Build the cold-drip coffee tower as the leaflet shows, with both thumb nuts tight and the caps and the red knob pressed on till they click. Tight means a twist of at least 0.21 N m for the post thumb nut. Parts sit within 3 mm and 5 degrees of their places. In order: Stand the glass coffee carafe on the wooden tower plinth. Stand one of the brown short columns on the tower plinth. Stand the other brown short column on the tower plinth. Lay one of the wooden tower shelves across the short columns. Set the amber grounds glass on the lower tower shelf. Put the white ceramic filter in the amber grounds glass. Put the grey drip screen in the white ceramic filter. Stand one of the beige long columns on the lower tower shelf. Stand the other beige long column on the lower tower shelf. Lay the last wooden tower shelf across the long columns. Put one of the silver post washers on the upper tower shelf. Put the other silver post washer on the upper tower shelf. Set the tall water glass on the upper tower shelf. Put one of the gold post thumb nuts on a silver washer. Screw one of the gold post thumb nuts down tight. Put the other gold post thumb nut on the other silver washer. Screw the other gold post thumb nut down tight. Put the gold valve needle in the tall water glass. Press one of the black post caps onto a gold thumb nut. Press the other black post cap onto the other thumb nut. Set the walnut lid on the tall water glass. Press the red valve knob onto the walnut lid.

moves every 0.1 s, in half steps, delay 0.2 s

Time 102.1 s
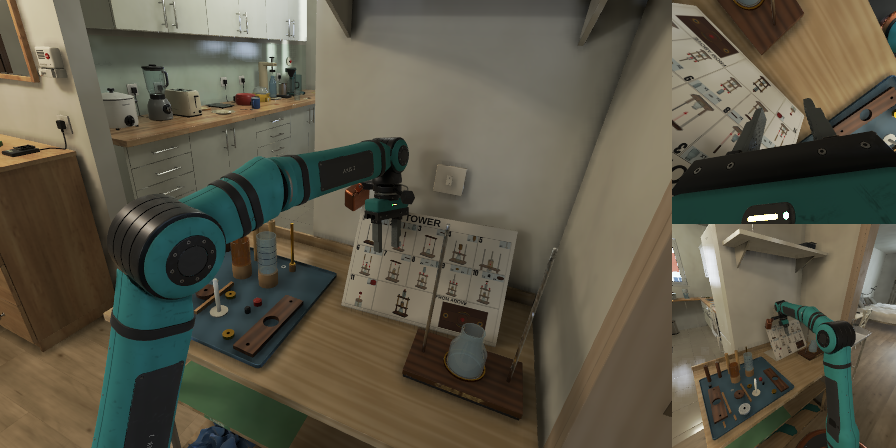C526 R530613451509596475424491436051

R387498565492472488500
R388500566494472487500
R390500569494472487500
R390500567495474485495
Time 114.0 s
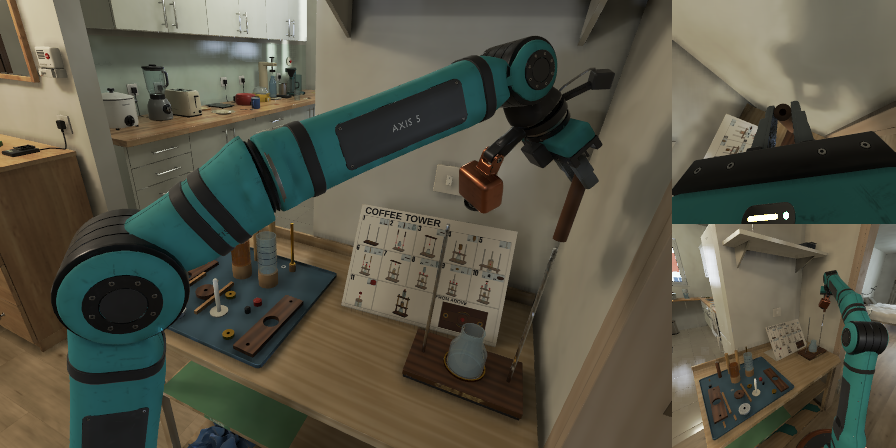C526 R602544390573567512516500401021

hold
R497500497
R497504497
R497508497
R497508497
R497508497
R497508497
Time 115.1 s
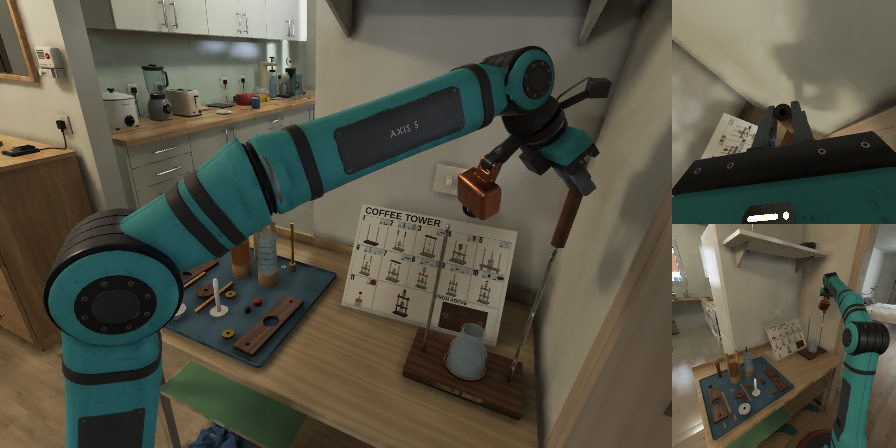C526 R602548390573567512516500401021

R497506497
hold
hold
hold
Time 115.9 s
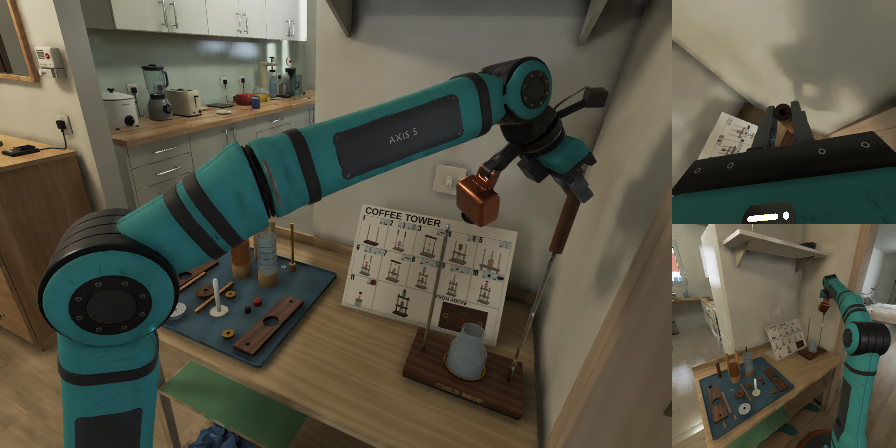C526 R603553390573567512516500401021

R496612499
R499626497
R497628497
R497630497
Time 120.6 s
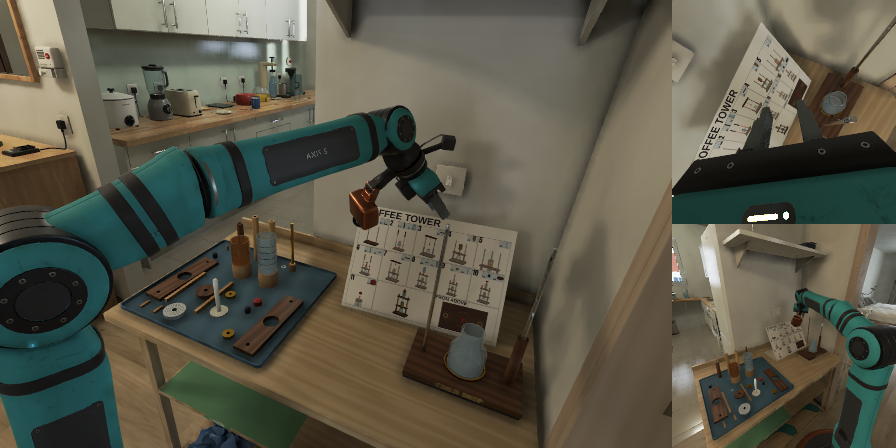C526 R554579434561576521526506404034

R390526569501500496500
R388528566501502496503
R388528566
R387530564499502497500
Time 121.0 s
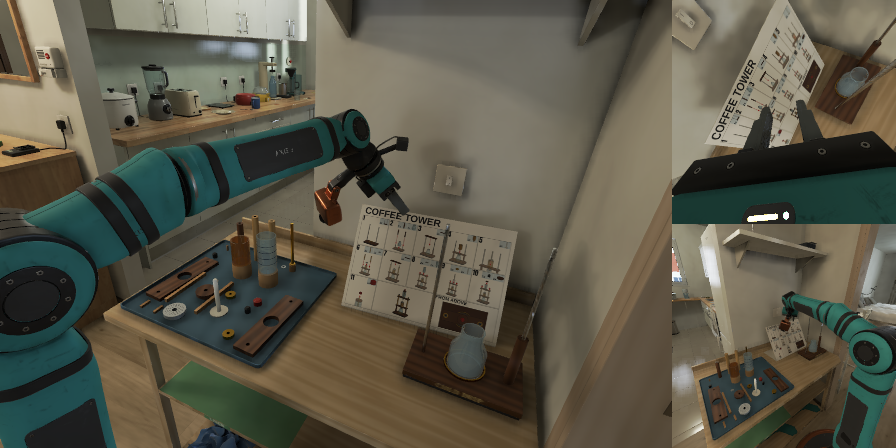C526 R536584447563575521525505403037

R387532564
R385530563499502497500
R385530563
R386530561501500498500
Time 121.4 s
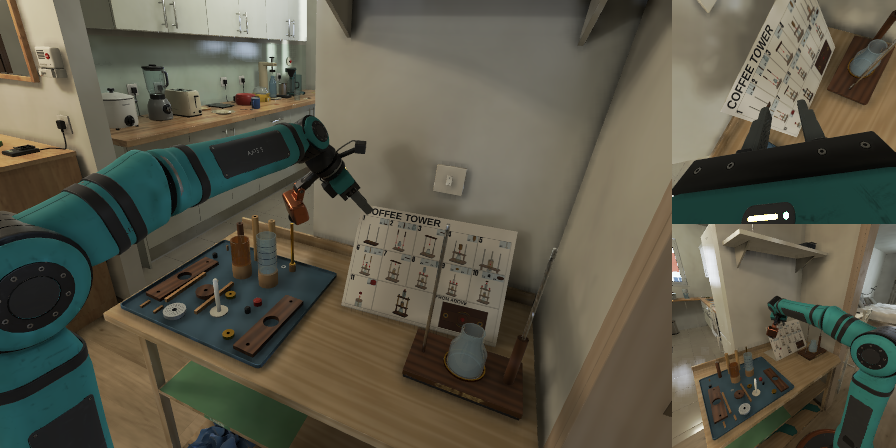C526 R516589459565574519524504403037

R386530561501500498500
R384528560499502497500
R384528560499502497500
R384528560
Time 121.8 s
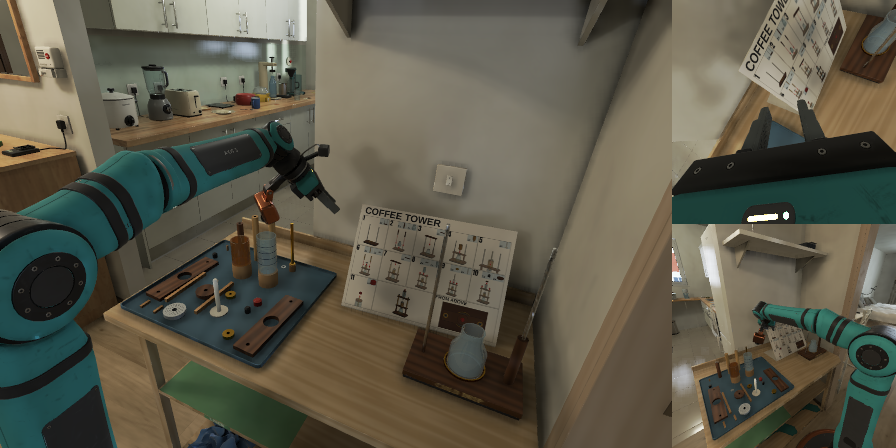C526 R496595470566573518523504403037

R387530559501502498500
R387530559501502498500
R387530559499502497500
R386532561499502497500
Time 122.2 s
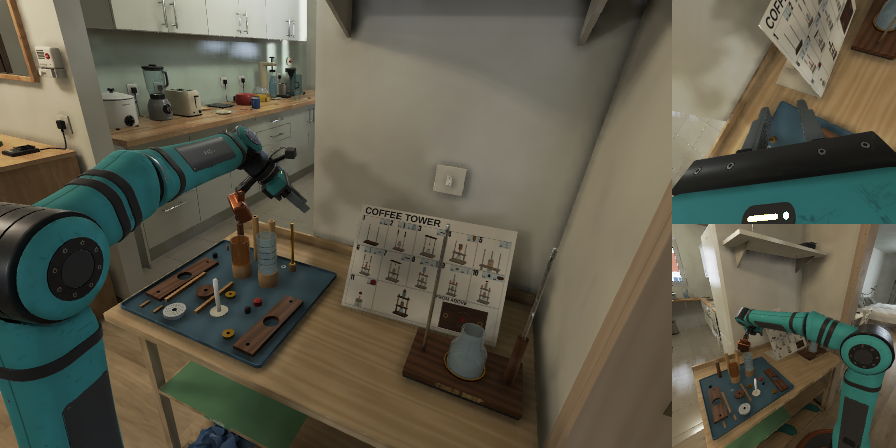C526 R476601481568571517521503402037

R388534562
R390538562499502497500
R392538563499502497500
R393542566499502497500
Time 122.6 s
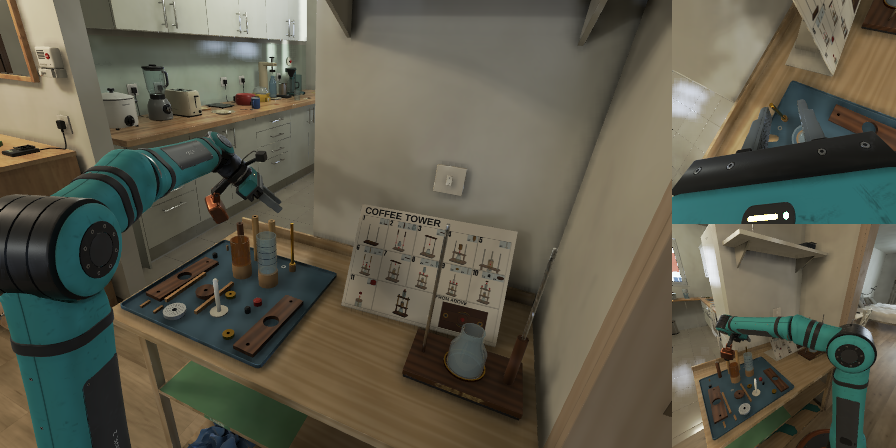C526 R457607492569570516520502402037

R397546567499502497500
R402550569499502497500
R410556572500502496500
R420562574
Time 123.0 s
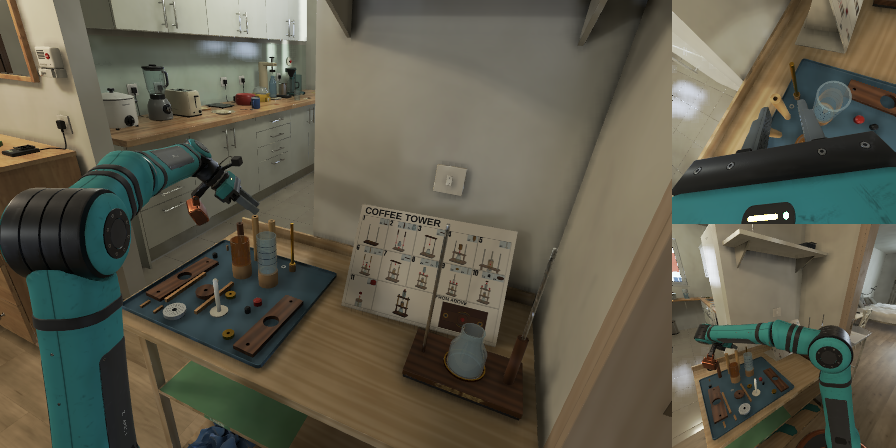C526 R438615505571569514519501402037

R436562572501502496500
R454558564
R473544547501502498500
R485532533
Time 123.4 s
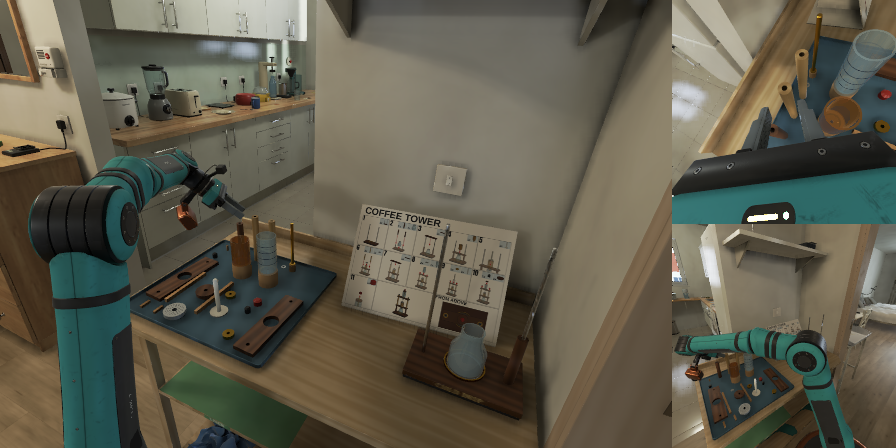C526 R426626518573567513517500401037

R493514517
hold
hold
hold
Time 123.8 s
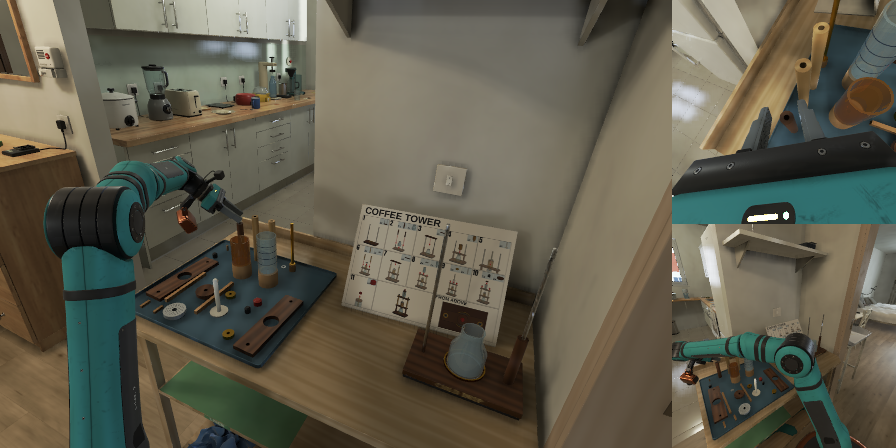C526 R424630522573567513517500401037

hold
hold
R505498498
hold
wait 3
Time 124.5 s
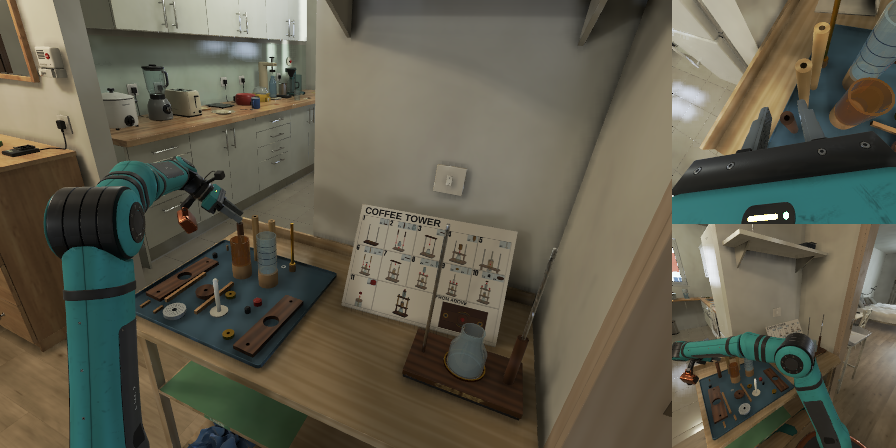C526 R424630522573567513517500401037

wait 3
R500506500
R500518500
R502532501498500499500
R503542499
R501538498
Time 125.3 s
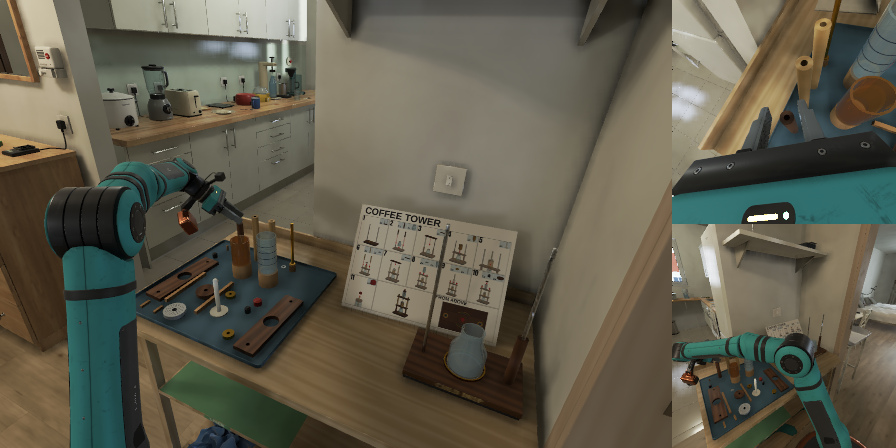C526 R424633522573567513517500401037

R501530498
hold
R501506498
hold
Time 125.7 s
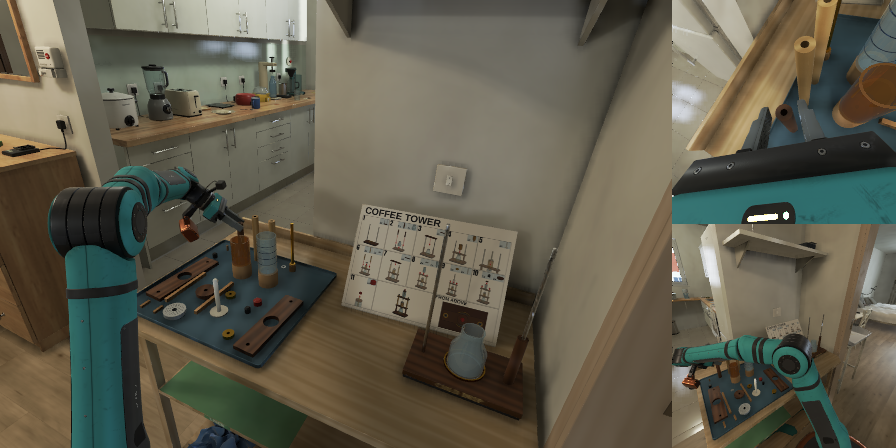C526 R424639522573567512517499401037

R501498498502500501474
hold
hold
hold
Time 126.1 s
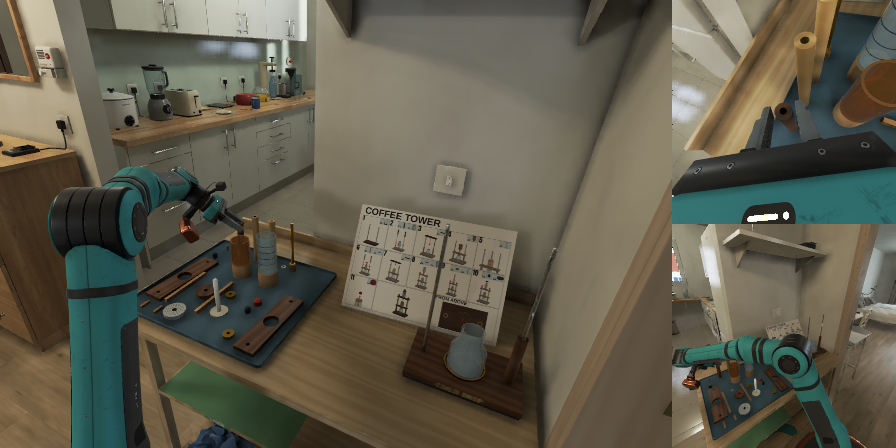C526 R424640522573567512517500401021

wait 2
R501480498
R501462498
R502436494
R504420489
R512402470
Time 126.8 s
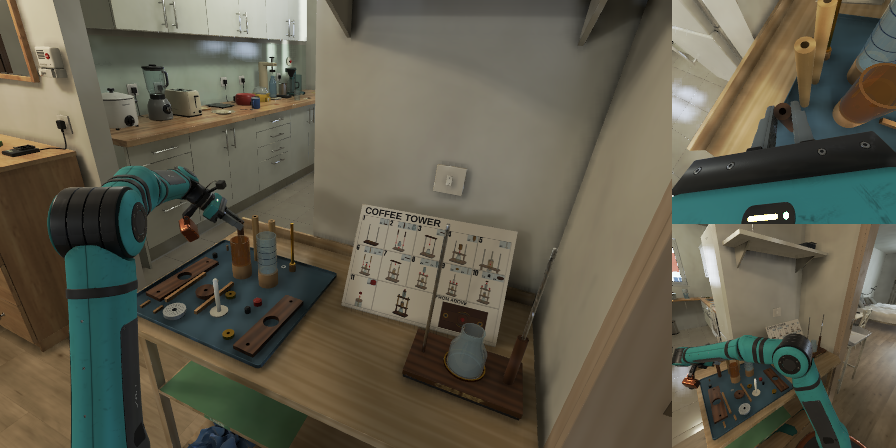C526 R424636522573567512517500401021

R521394452499500502500
R532392435
R543396427500498504500
R558404424
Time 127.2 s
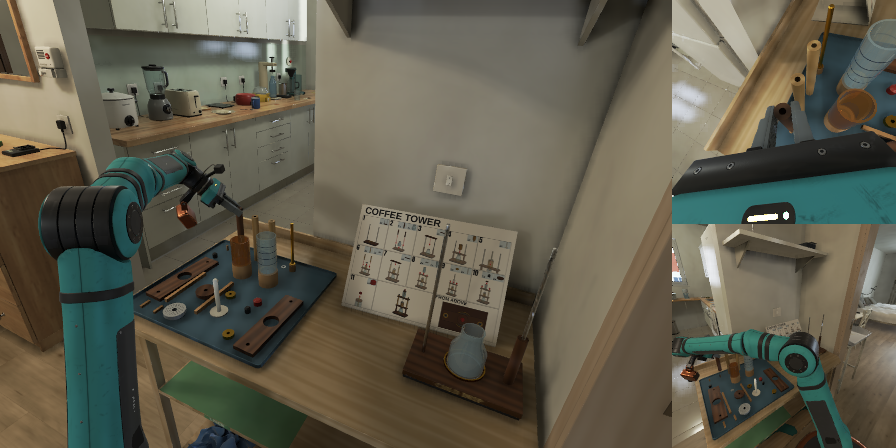C526 R426620517573568513517500401021

R568412424
R577420425
R585428426
R591430426
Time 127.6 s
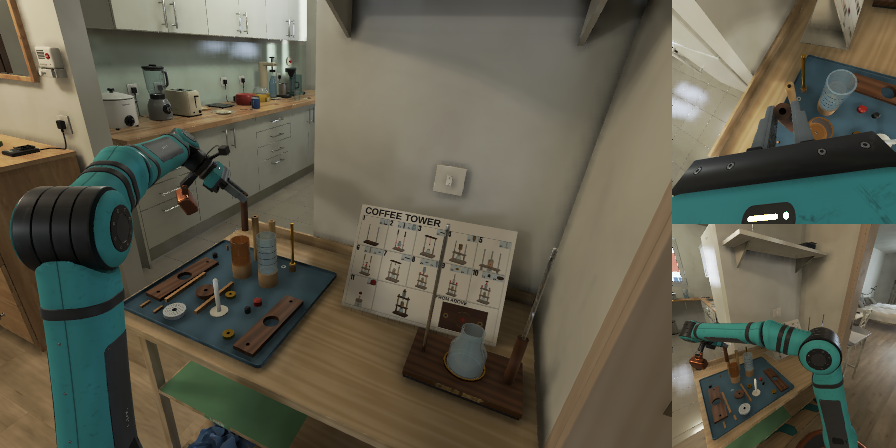C526 R436603504571569514518501402021

R595434427
R597438428
R597442426
R598442424
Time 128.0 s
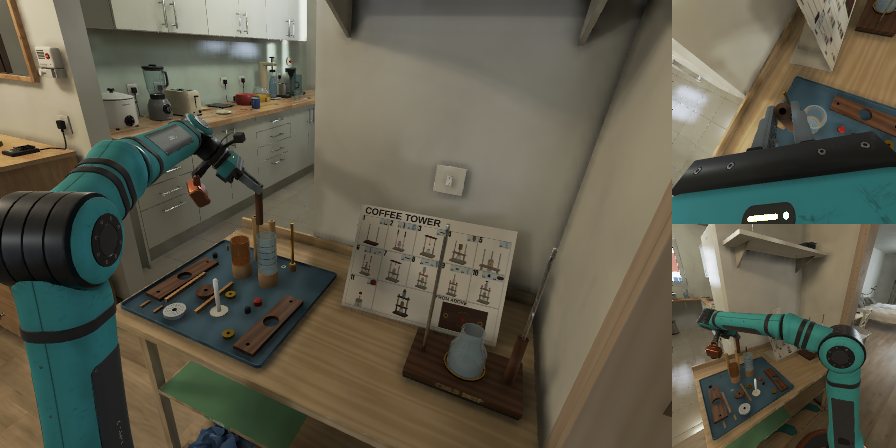C526 R452592492571569513518501402021

R598442424501502498500
R598442424
R596444424
R596446424
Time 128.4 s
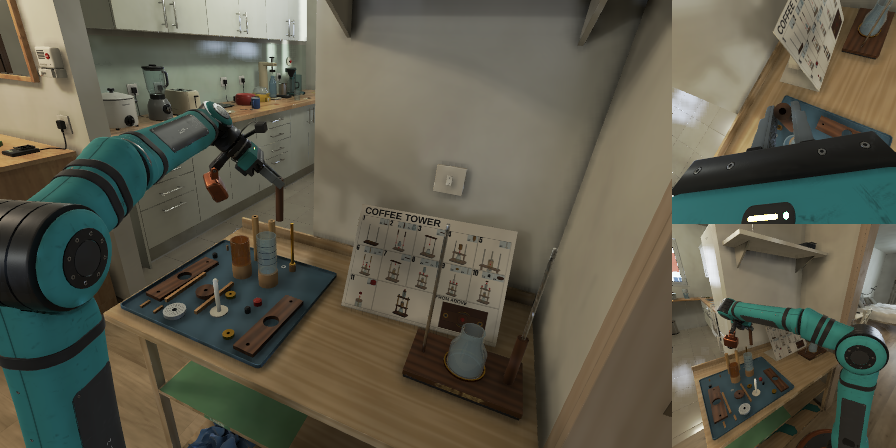C526 R469582479571569513518501402021

R596446424
R597446426
R598444424
R598444424499502497500
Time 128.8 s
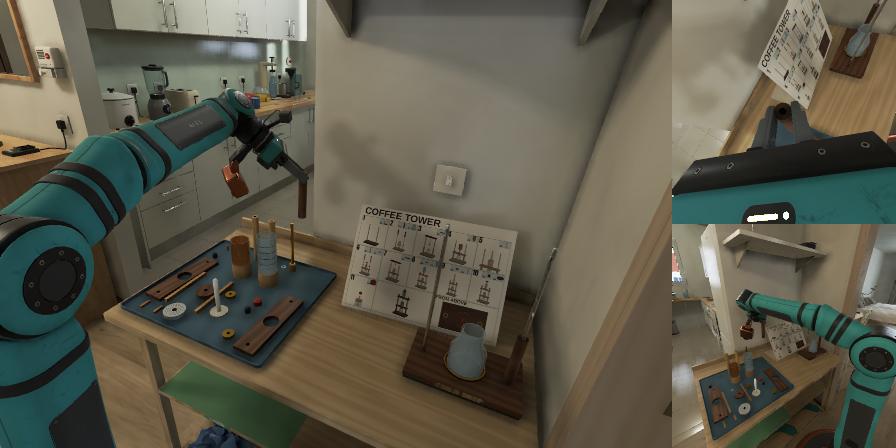C526 R486573466572569513518501402021

R596444424
R596444424
R597446426
R598446424
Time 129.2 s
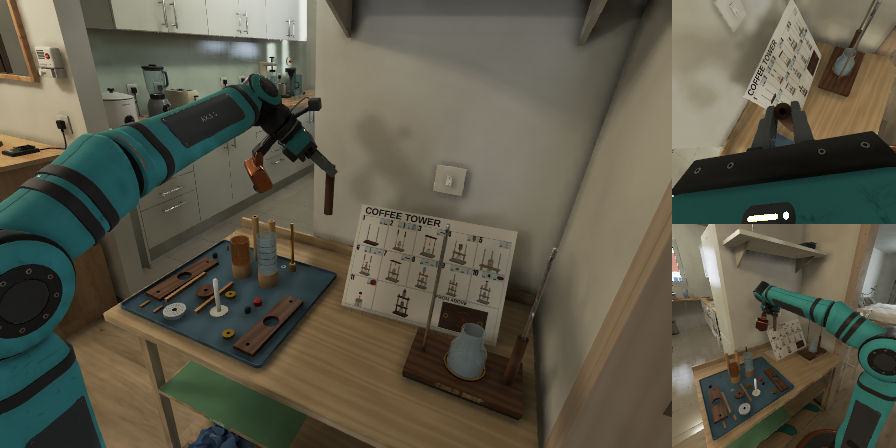C526 R503564452572568513517500401021

R598446424
R596446424
R598446424501502496500
R598448424
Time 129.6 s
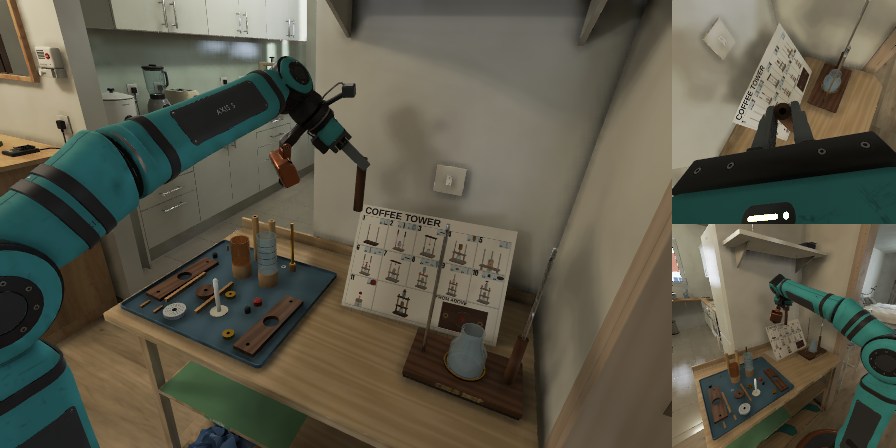C526 R521555440572568513517500401021

R598448424
R599450423
R599452423
R593460427
